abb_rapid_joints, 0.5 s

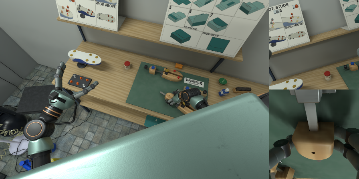R joints -19 27 88 33 -46 -128, 382 -385 38, 40 6 -91, -52 84 -17, 51, tips 0 -34 145, 12 35 146, -12 34 146. L joints -21 8 124 92 -40 -5, 467 98 428, 71 -70 10, -65 -70 -31, 126, tips 0 75 145, 12 -74 147, -12 -74 147. Torso joints 920. Base. Camera 112 -22 863, 44 -15 -88, -33 -95 0
T_ROB_R: MoveAbsJ [-19.4,26.9,88.5,32.7,-45.8,-127.8], vmax, fine, tool0;
T_ROB_R: g_MoveTo 51.3;
T_ROB_R: Set_thumb [0.0,-33.9,144.8];
T_ROB_R: Set_index [11.5,34.7,146.4];
T_ROB_R: Set_middle [-11.5,34.3,146.4];
T_ROB_L: MoveAbsJ [-20.5,8.5,123.7,92.2,-39.9,-5.2], vmax, fine, tool0;
T_ROB_L: g_MoveTo 126.1;
T_ROB_L: Set_thumb [0.0,75.1,145.4];
T_ROB_L: Set_index [11.5,-74.1,146.5];
T_ROB_L: Set_middle [-11.5,-74.1,146.5];
Set_torso [920.5];
Set_base [0.0,0.0,0.0];

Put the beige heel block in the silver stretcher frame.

T_ROB_R: MoveAbsJ [-20.2,28.2,90.7,33.0,-46.8,-126.2], vmax, fine, tool0;
T_ROB_R: g_MoveTo 52.4;
T_ROB_R: Set_thumb [0.0,-36.0,144.9];
T_ROB_R: Set_index [11.5,35.8,146.4];
T_ROB_R: Set_middle [-11.5,35.4,146.4];
T_ROB_L: MoveAbsJ [-20.6,8.5,123.7,92.3,-39.9,-5.2], vmax, fine, tool0;
Set_base [0.1,-0.1,0.0];
